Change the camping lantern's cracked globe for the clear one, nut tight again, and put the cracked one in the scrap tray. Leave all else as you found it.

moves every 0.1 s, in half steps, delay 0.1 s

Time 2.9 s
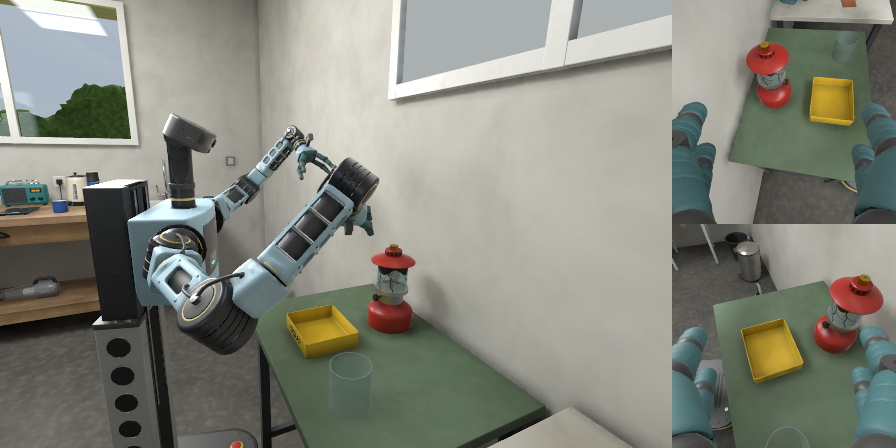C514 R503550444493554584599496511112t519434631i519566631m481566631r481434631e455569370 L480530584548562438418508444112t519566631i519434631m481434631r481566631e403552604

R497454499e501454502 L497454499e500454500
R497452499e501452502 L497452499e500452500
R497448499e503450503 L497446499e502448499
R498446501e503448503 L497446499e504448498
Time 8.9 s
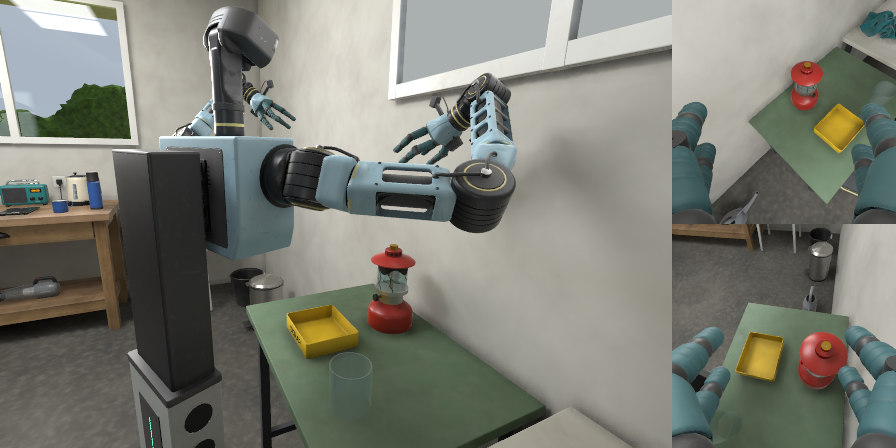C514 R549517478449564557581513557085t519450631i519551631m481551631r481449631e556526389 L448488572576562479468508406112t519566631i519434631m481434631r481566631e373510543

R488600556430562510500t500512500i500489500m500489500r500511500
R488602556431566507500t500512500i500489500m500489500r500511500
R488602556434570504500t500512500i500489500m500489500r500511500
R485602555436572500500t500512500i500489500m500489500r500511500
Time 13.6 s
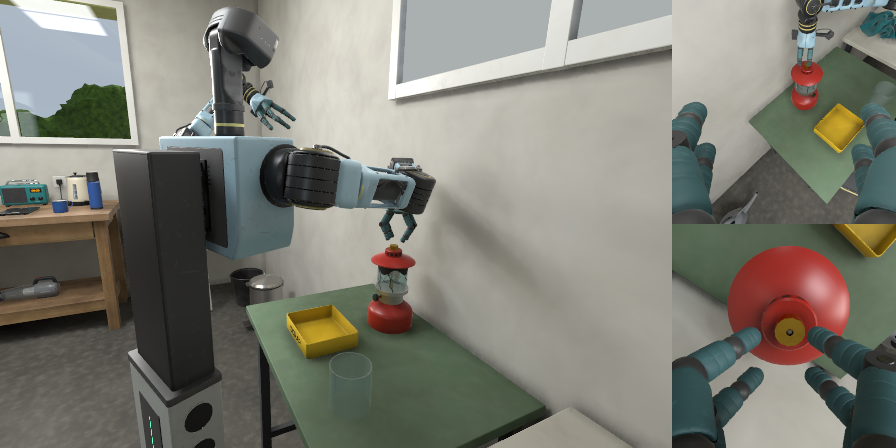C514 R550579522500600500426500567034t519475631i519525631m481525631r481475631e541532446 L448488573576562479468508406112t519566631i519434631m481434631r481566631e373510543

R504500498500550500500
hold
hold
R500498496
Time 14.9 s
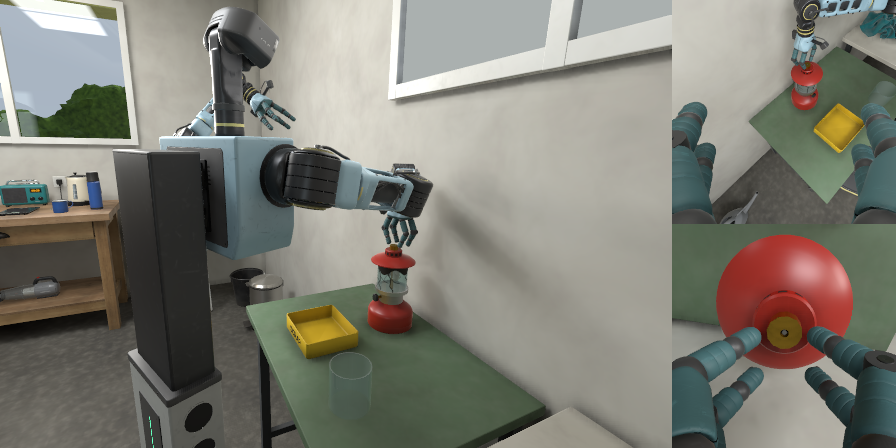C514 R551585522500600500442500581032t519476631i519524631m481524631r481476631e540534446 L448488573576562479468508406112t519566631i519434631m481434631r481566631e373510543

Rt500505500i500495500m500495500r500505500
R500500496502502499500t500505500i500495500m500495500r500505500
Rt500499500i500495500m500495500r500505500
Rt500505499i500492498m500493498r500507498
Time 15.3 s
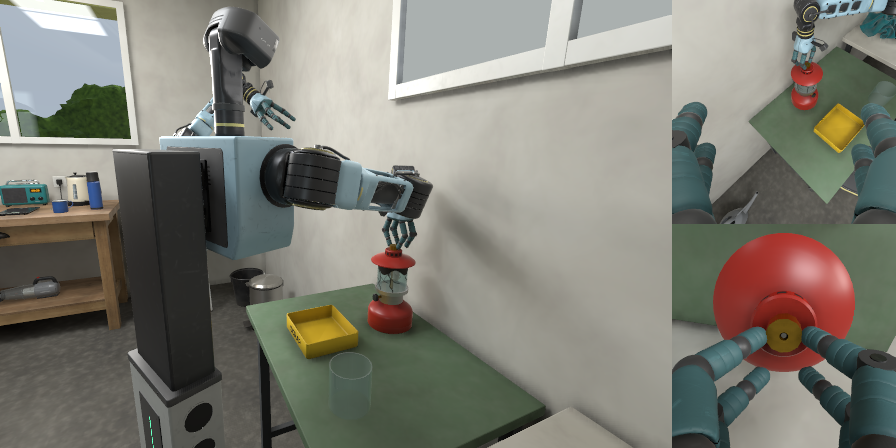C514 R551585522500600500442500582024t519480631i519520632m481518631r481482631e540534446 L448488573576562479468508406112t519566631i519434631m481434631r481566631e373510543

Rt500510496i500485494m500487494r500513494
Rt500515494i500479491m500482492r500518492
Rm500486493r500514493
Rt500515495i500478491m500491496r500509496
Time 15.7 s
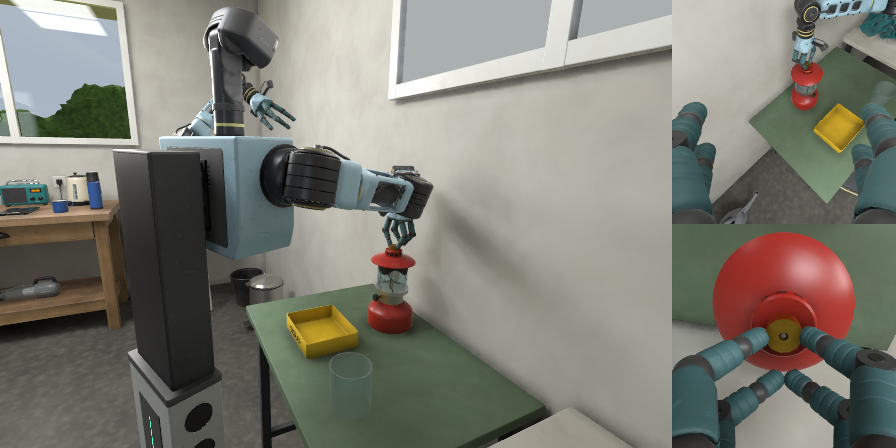C514 R551585522500600500442500582021t518482630i519519631m481506626r481494626e540535446 L448488573576562479468508406112t519566631i519434631m481434631r481566631e373510543

Rt500514495
hold
hold
R498502496t500521491i500469484m500484491r500516491
R498506496t500525488i500463478m500478486r500522486
Rt500526487i500462477m500477485r500523485
R500506496
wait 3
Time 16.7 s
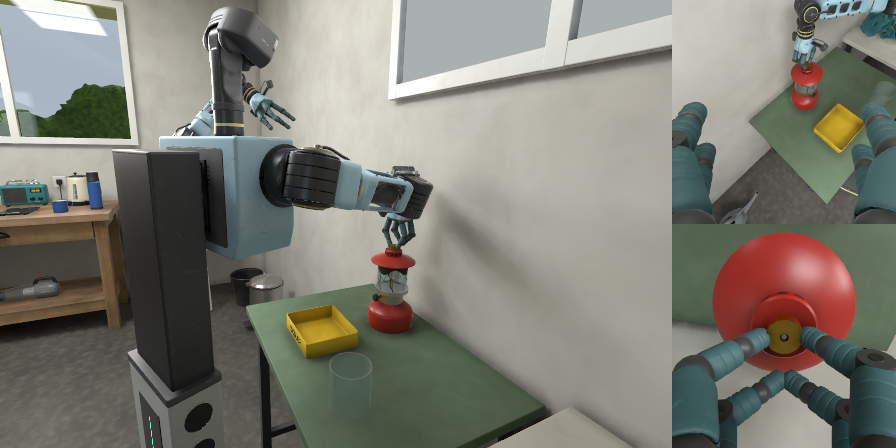C514 R551586522500600500442500582019t518483630i519518631m481505626r481495626e540535446 L448488573576562479468508406112t519566631i519434631m481434631r481566631e373510543

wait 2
R499506498500496500500
R497506499500476500500
R495504502500454500500
R491504504499436498500
R491504504499432498500
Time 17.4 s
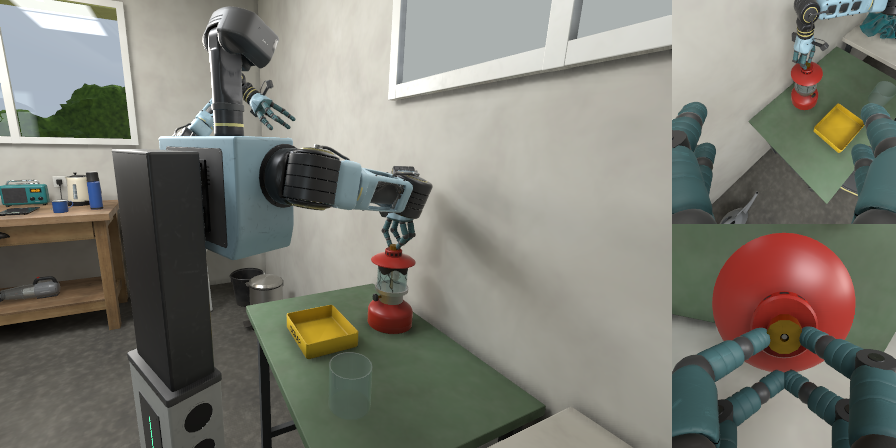C514 R551586523499600500431499572019t519483630i519518631m481505626r481495626e540534447 L448488573576562479468508406112t519566631i519434631m481434631r481566631e373510543

R493504503502448499500t500524489
hold
hold
hold
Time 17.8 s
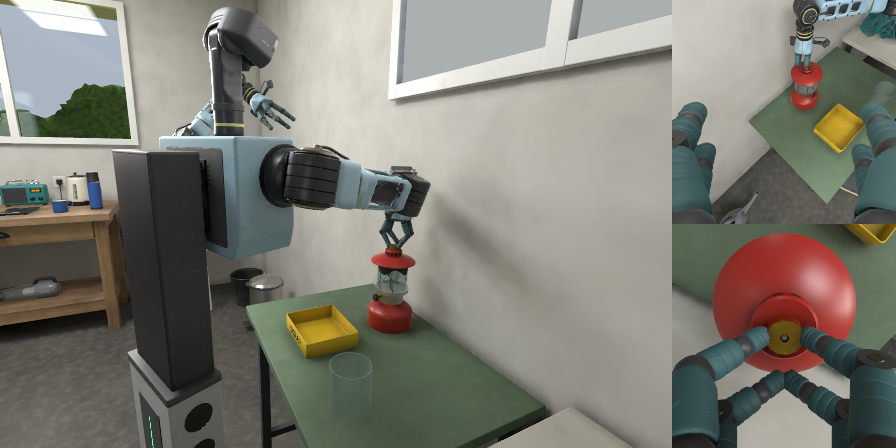C514 R550586524500600500415500552019t520483630i519518631m481505626r481495626e539534447 L448488572576562479468508406112t519566631i519434631m481434631r481566631e373510543

hold
R491504500500450500500
R484504503500400500500
R477504502500360500500
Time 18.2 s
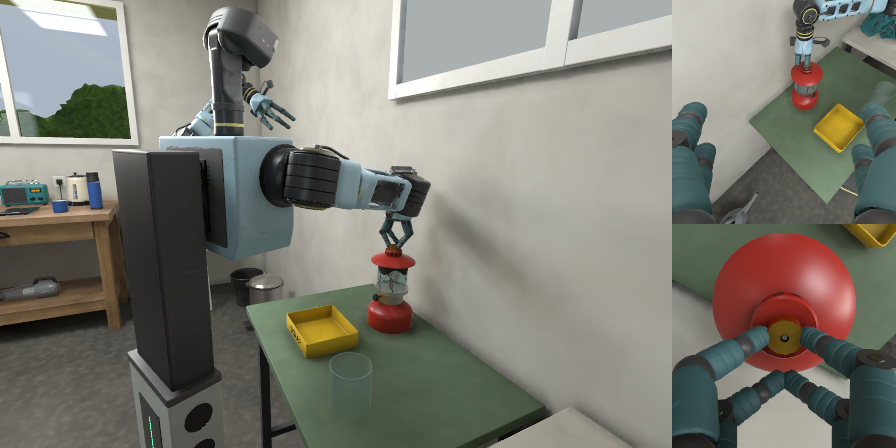C514 R549586524500600500409500541019t520483630i519518631m481505626r481495626e539534448 L448488573576562479468508406112t519566631i519434631m481434631r481566631e373510543

R474504496502346499500t499522491i500465480m500480488r500520488
R474502492502346499500t499517494i500471486m500486493r500514493
R476502487502350499500t499514496i500475489m500491496r500509496
R479502483500352500500t499512496i501479491m500494497r500506497
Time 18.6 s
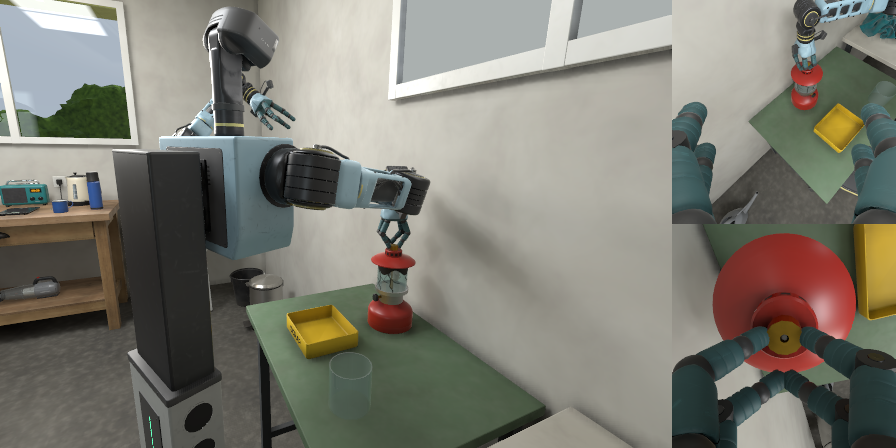C514 R545586524500600500408500461020t519483630i519518631m481505627r481495627e540533447 L448488573576562479468508406112t519566631i519434631m481434631r481566631e373510543

R482502480500352500500t500510497i501483493m500497499r500503499
R487500477501352502500t500508498i501486495m500501500r500499500
R490500474501354502500t500506499i501489496m500502501r500498501
R495498474499354503500t500505499i501490497m500503501r500497501
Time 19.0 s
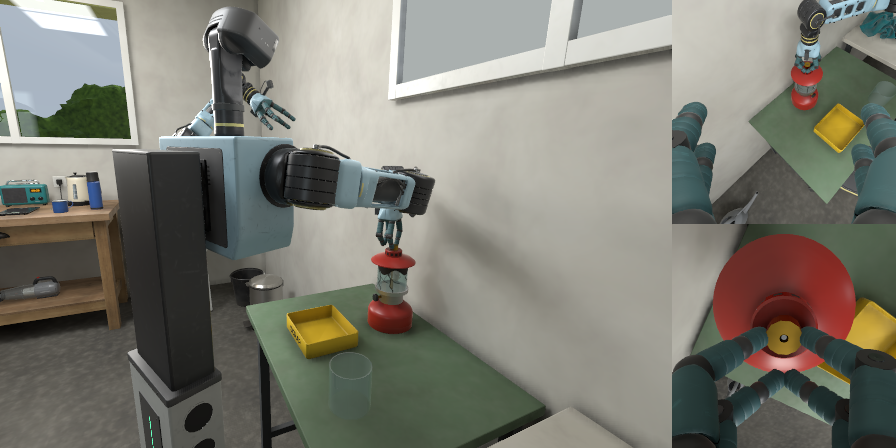C514 R543586521500600500476500403021t519482631i519519631m481507627r481493627e543532444 L448488573576562479468508406112t519566631i519434631m481434631r481566631e373510543

R499498474500354500500i501491497m500504501r500496501
R506498473500354500500t499505499i501492497m500504501r500496501
R511498475500354500500m500503501r500497501
R513498476498354501500i501490497m500500501r500500501
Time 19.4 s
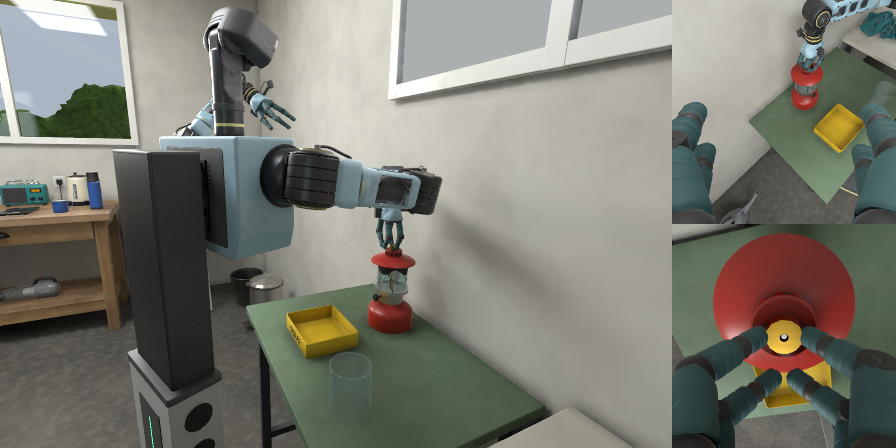C514 R543585518500600500545500411022t519481631i519519631m481511628r481489628e546532440 L448488573576562479467507406112t519566631i519434631m481434631r481566631e373510543

R518498481498354501500t500507498i501488496m500497499r500503499
R519500485500354500500t500508498i501487496m500496499r500504499
R521500488501356502500t500507498i501489496m500498499r500502499
R524498494500356500500t500505499i501490497m500501501r500499501
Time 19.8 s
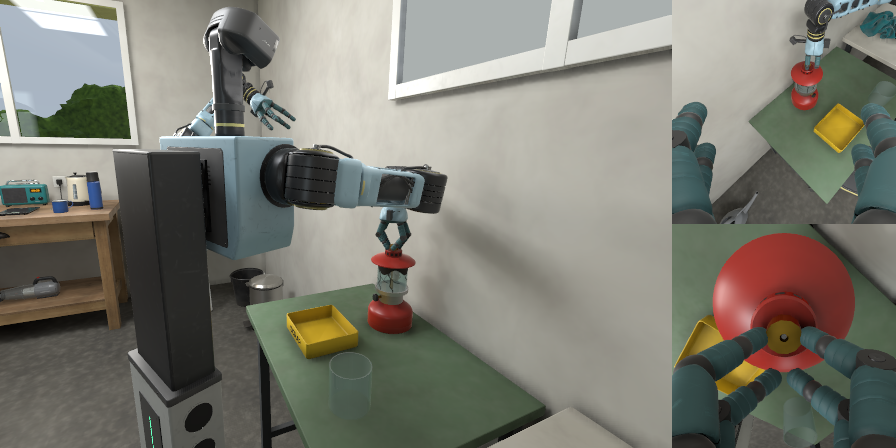C514 R546585515500600500596500472021t518482631i519519631m481509628r481491628e547530438 L448488573576562479468507406112t519566631i519434631m481434631r481566631e373510543

R523498498500356500500t500503499i501492497m500504501r500496501
R521498504500354500500i501494499m500505502r500495502
R521500508500354500500i501495499m500505502r500495502
R518500511500354500500t500503500
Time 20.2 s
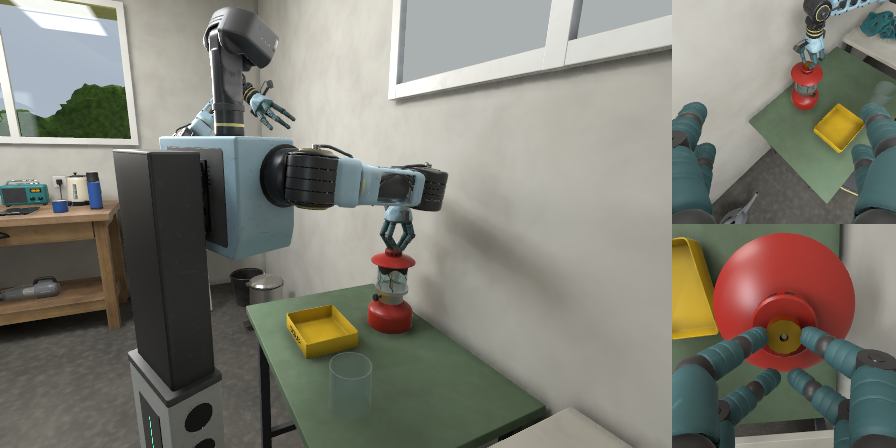C514 R550585516500600500581500559022t519481631i519520631m481513630r481487630e546529439 L448488573576562479468508406112t519566631i519434631m481434631r481566631e373510543

R513500514500362500500m500501500r500499500
R509500509500400500500t500501499i500498499m500499499r500501499
R504500505502444499500t500499499i500501500m500499499r500501499
Rt500497500i500503500m500502500r500498500
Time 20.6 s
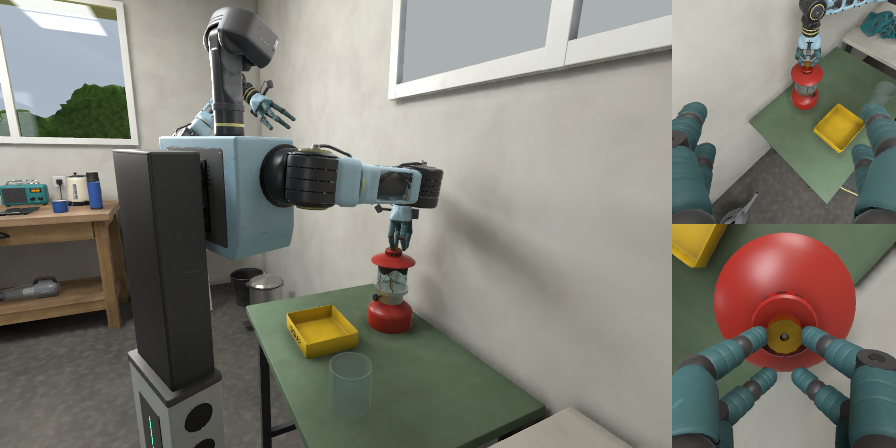C514 R552585518500600500531500595024t519481631i519520631m481513630r481487629e545529441 L448489573576562479468508406112t519566631i519434631m481434631r481566631e373510543

Rt500495500i500505500m500505500r500495500
Rt500494500i500506500m500510501r500490501
R498498496500500500500t500496500i500503500m500509501r500491501
Rt500499500m500507501r500493501
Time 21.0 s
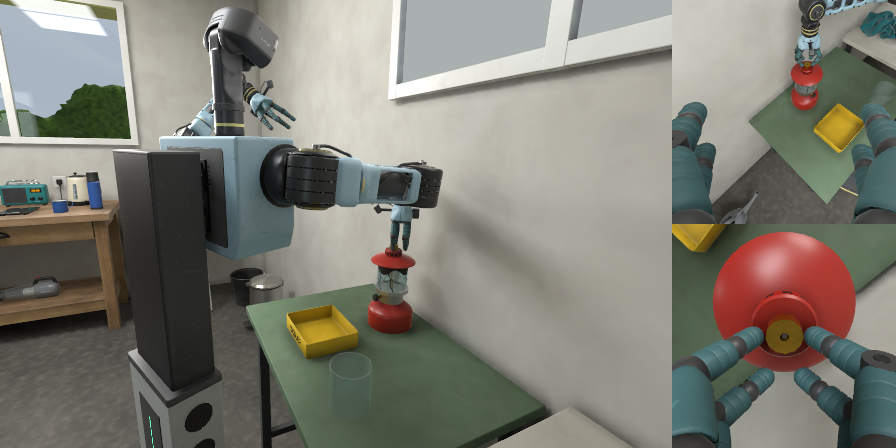C514 R552585518500600500528500596034t519475631i519525631m481519630r481481630e545529441 L448488573576562479468508406112t519566631i519434631m481434631r481566631e373510543

R498498496500508500500r500496501
R497498488500550500500
R492498482500598500500
R488500479500634500500m500501500r500499500
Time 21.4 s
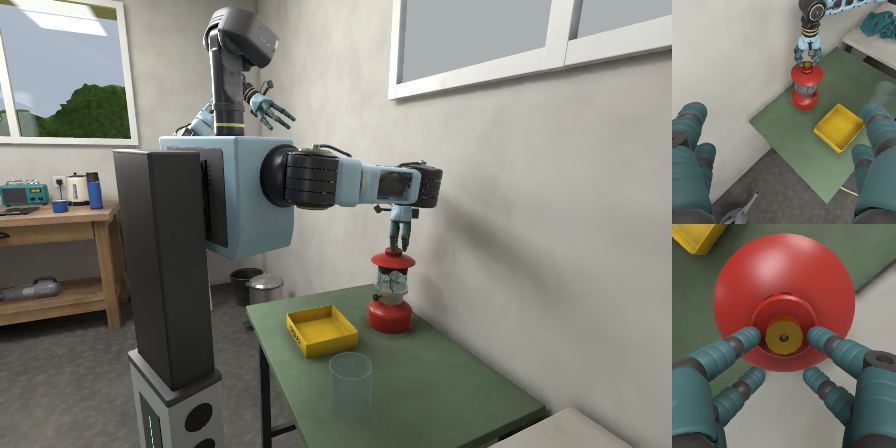C514 R551585518500600500541500591034t519475631i519525631m481524631r481476631e546529440 L448489573576562479468507406112t519566631i519434631m481434631r481566631e373510543

R482500480500650500500
R479500483500656500500
R475498489500658500500
R475498494500658500500
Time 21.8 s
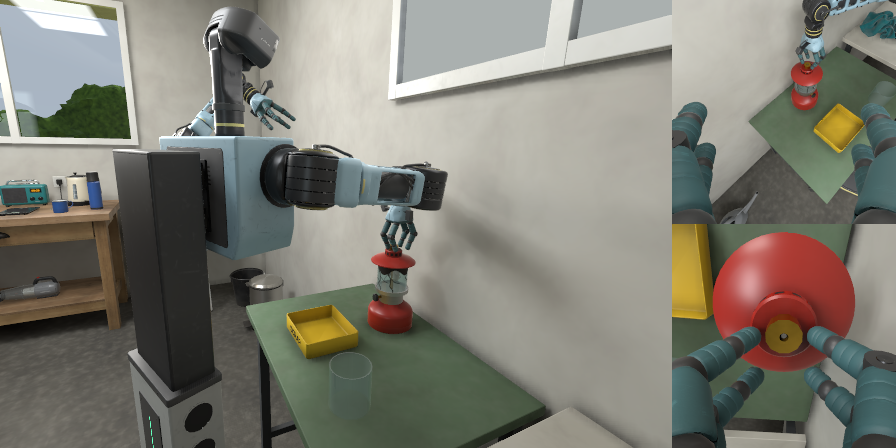C514 R549585515500600500595500532034t519475631i519525631m481525631r481475631e547530438 L448488573576562479468508406112t519566631i519434631m481434631r481566631e373510543

R474498501500658500500
R476500506500658500500
R478500510500658500500
R482500515500658500500
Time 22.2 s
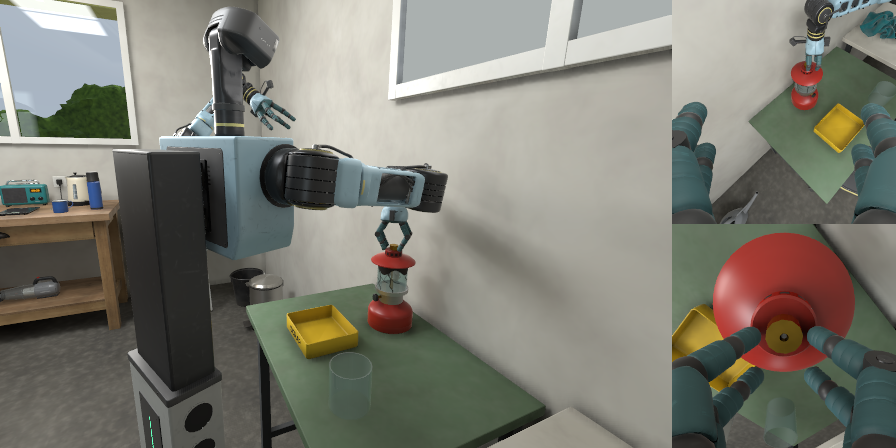C514 R544585516500600500578500437034t519475631i519525631m481525631r481475631e546531439 L448488573576562479468508406112t519566631i519434631m481434631r481566631e373510543

R486498517500658500500
R491498519500658500500
R496498521500658500500
R503500521500658500500
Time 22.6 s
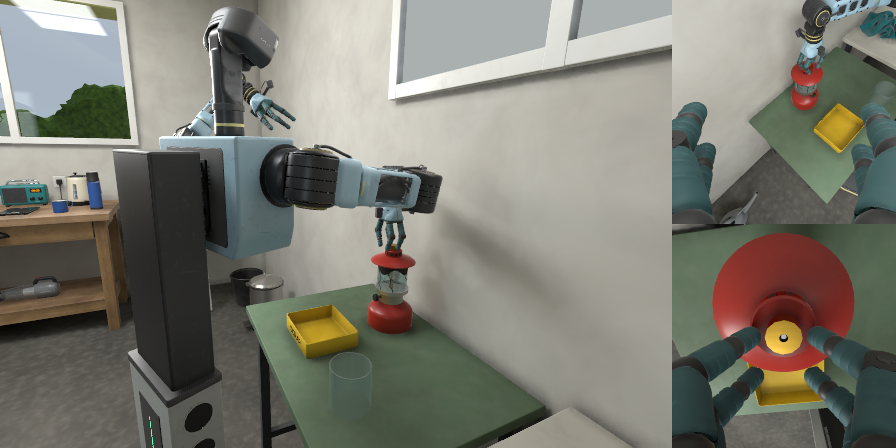C514 R542585519500600500511500401034t519475631i519525631m481525631r481475631e544531443 L448488573576562479468508406112t519566631i519434631m481434631r481566631e373510543

R507500521499658498500e475512527
R512500517499658498500e478510523
R517500514499658498500
R519498509501658497500
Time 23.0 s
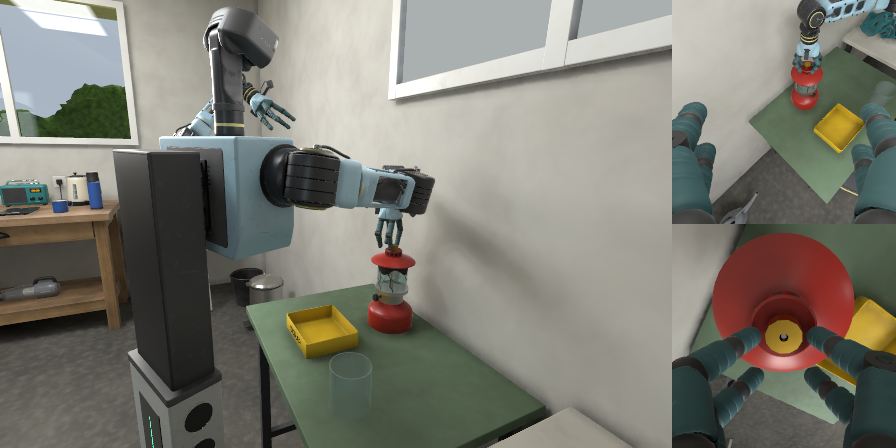C514 R544585523500600500430499429034t519475631i519525631m481525631r481475631e540533446 L448488573576562479468508406112t519566631i519434631m481434631r481566631e373510543

R524498505501658497500
R524498500502658499500
R524498494500658500500
R523500487500658500500
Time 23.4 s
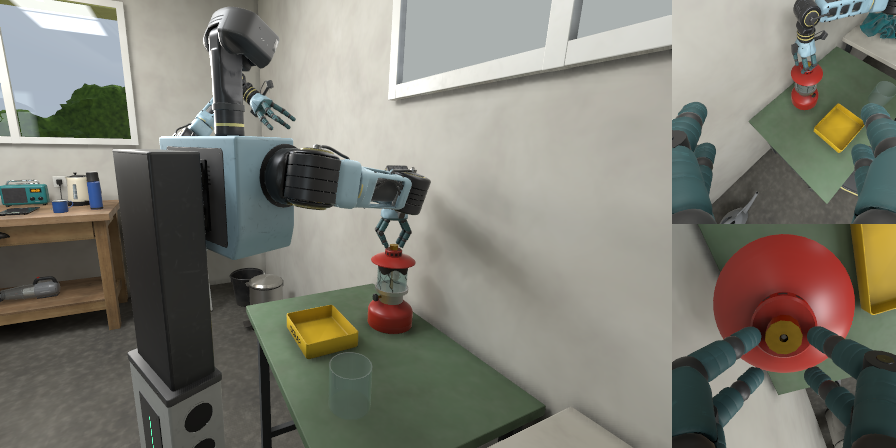C514 R547585524500600500400500509034t519475631i519525631m481525631r481475631e539533448 L448488573576562479468508406112t519566631i519434631m481434631r481566631e373510543

R520500482500658500500t500505500i500494500m500496500r500505500
R519500478500658500500
R513498476500650500500t500505500i500494500m500496500r500505500
R509498481500608500500t500504500i500496500m500496500r500504500
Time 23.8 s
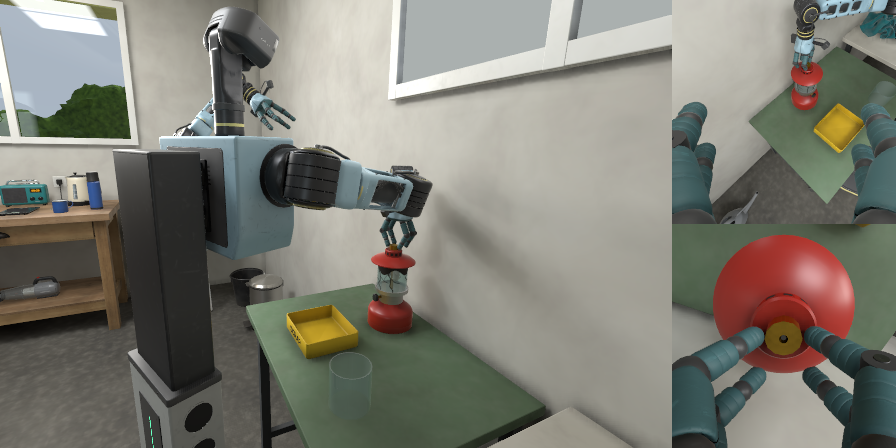C514 R551585522500600500454500589025t519480631i519521631m481521631r481479631e541534445 L448488573576562479468508406112t519566631i519434631m481434631r481566631e373510543

R503498488500562500500t500504499i500492498m500494499r500506499
Rt500513495i500478491m500480493r500520492
Rt500522489i500466481m500469484r500531483
Rt500520491i500469483m500476487r500525486
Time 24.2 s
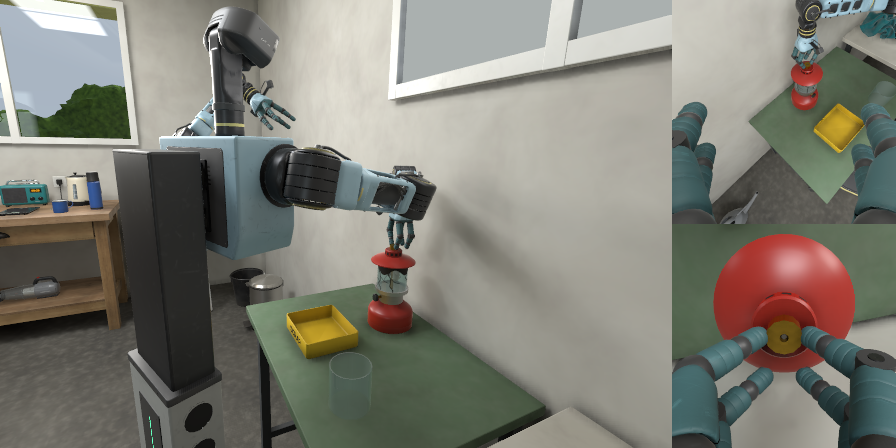C514 R552585521500600500479500598021t519482631i519518631m481510628r481491628e541535444 L448488573576562479468508406112t519566631i519434631m481434631r481566631e373510543

Rt500516494i500474488m500490495r500510495
R498498501500472500500t500512496i500480491m500496498r500504498
R494498507500426500500t500510496i500482492m500498499r500503499
R491498513500382500500i500484493m500499499r500501499
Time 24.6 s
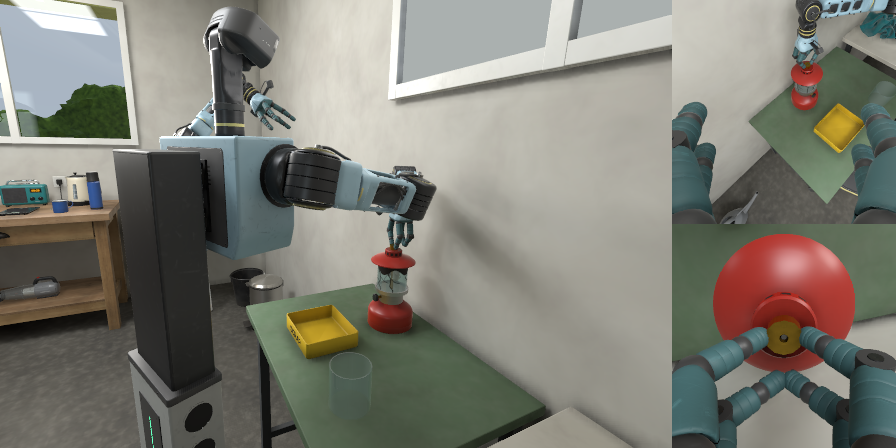C514 R551585521500600500466500594020t519482630i519518631m481507626r481494626e541535445 L448488573576562479468508406112t519566631i519434631m481434631r481566631e373510543

R485498516502354499500t500509497i500485494m500499500r500501500
R482498513502346499500m500499500r500501500
R477496508502342499500t500508497i500486495r500501500
R475498503500342500500m500500499r500501500
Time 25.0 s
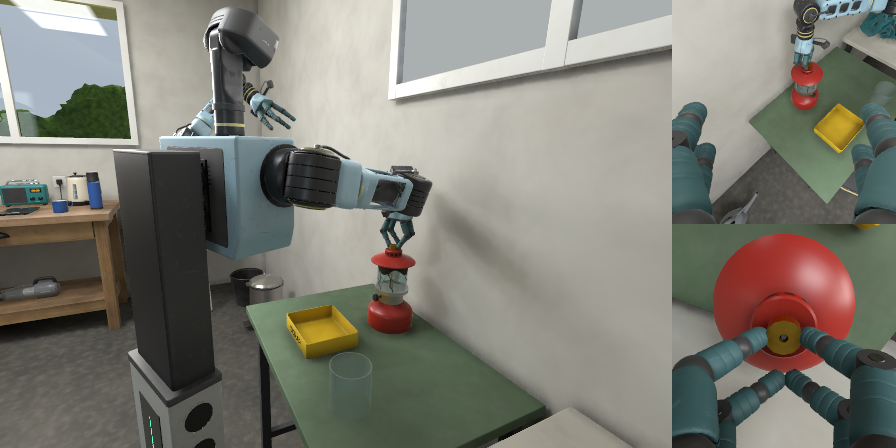C514 R549585524500600500413500549021t519481630i519518631m481508627r481494627e540533447 L448489573576562479468508406112t519566631i519434631m481434631r481566631e373510543

R475498498500342500500
R476498491500342500500
R476498487500342500500
R481498482500342500500
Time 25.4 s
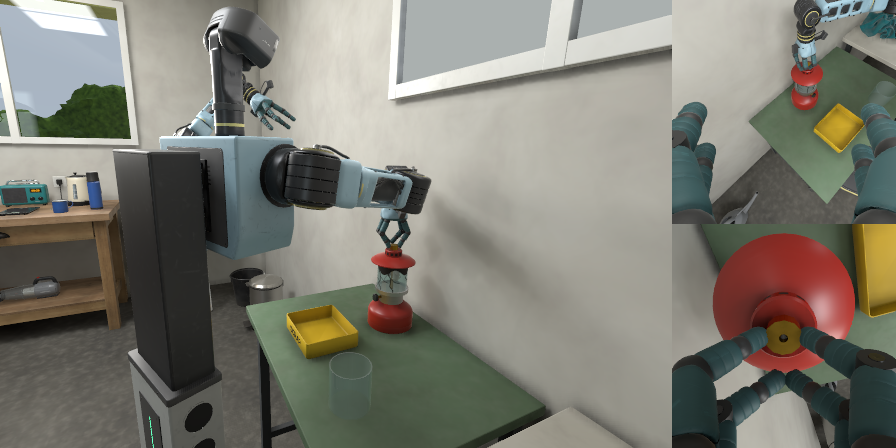C514 R545585524500600500412500452021t519481630i519518631m481508626r481494627e540532446 L448489573576562479468508406112t519566631i519434631m481434631r481566631e373510543

R484498479500342500500
R488498474500342500500
R492498473500342500500
R498498472498342501500
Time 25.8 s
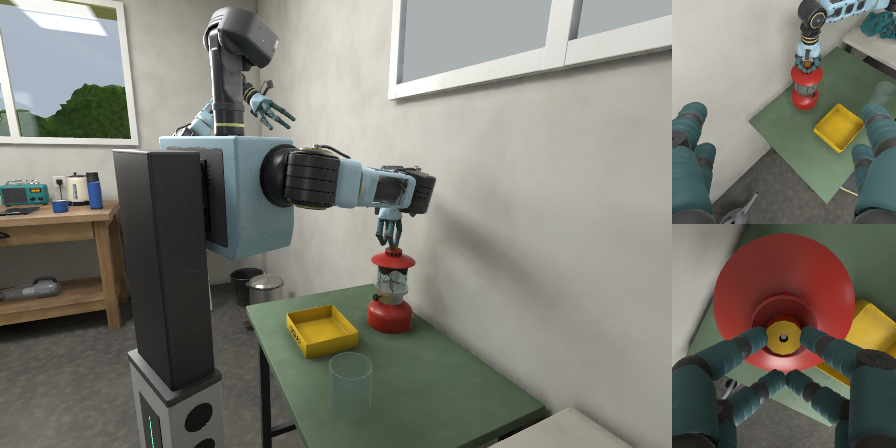C514 R543585520501600500481501402021t519481630i519518631m481508626r481494627e543532443 L448488573576562479468508406112t519566631i519434631m481434631r481566631e373510543

R503498472498342501500
R508498474498342501500
R513498476501342502500
R517498479501342502500
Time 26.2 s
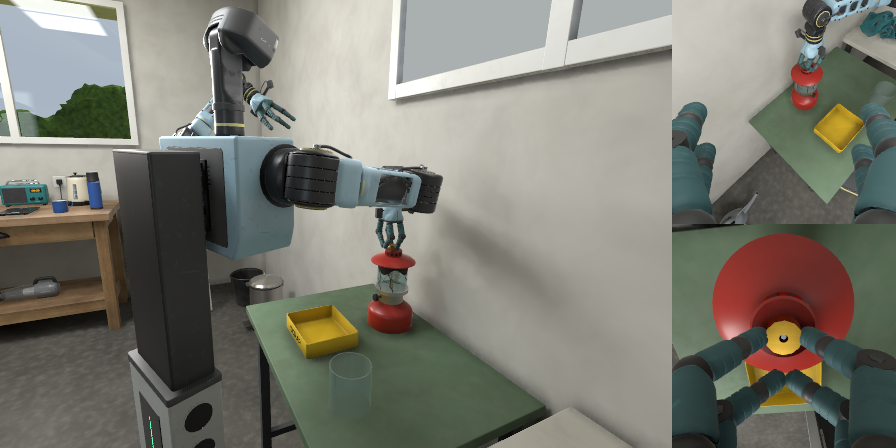C514 R543585517500600500556500417021t519481630i519518631m481508626r481494627e546531440 L448488573576562479467508406112t519566631i519434631m481434631r481566631e373510543

R521498484501340502500
R524498489500340500500
R524498494500342500500
R524498500500342500500
